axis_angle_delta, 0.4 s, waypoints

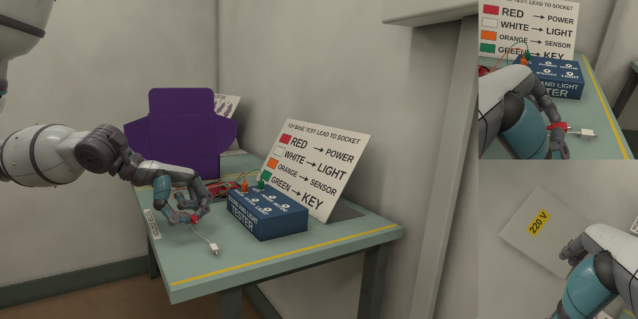R 690 -4 613, 68 72 -9, 73 -69 0, 119, tips 21 -13 152, 30 130 154, 6 130 155. L 650 75 44, 31 -56 -77, -91 -41 -7, 1, tips 25 -41 134, 27 -68 136, 9 -55 79. Camera 569 -519 335, 28 93 -25, 96 -29 1

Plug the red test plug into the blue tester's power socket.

right position: 0.1 0.0 -0.1; rotation: -0.04 1.00 0.09 0.1; thumb: 0.0 0.0 0.0
left position: 4.7 1.2 5.6; rotation: 0.84 -0.24 -0.48 32.0; gripper: 0.0; thumb: 0.2 -2.0 -1.0; index: 0.4 1.8 -1.1; middle: 0.0 0.0 -0.1
